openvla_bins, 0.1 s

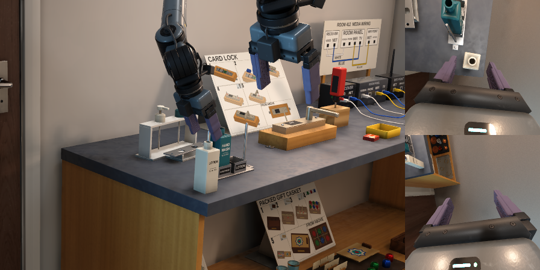R 149 -84 1184, 18 79 58, 74 28 -61, 94. L 8 -10 1731, 29 79 54, 69 22 -69, 70. Camera 580, 6 -97 -25

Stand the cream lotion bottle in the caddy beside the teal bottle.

128 128 128 128 128 128 255 129 134 131 127 128 129 191
